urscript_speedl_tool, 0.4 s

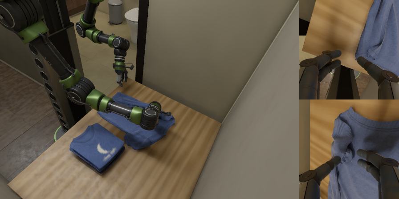R 118 843 662, 22 88 41, -14 45 -88, 32, tips 0 -25 145, 12 24 146, -12 24 146. L -97 820 897, 13 99 -8, -23 -5 -97, 32, tips 0 25 145, 12 -24 147, -12 -24 146. Base. Camera 903, 7 73 68, 100 -9 0

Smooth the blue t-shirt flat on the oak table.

speedl(in_tool([-0.026, 0.064, -0.130, -0.18, 0.01, 0.47]), a=5) # right
rq_move(189) # right
set_thumb([0.000, 0.000, 0.000]) # right
set_index([0.000, 0.000, 0.000]) # right
set_middle([0.000, 0.000, 0.000]) # right
speedl(in_tool([0.000, 0.000, 0.000, 0.00, 0.00, 0.00]), a=5) # left
rq_move(190) # left
set_thumb([0.000, 0.000, 0.000]) # left
set_index([0.000, 0.000, 0.000]) # left
set_middle([0.000, 0.000, 0.000]) # left
set_base([0.000, 0.000, 0.000])
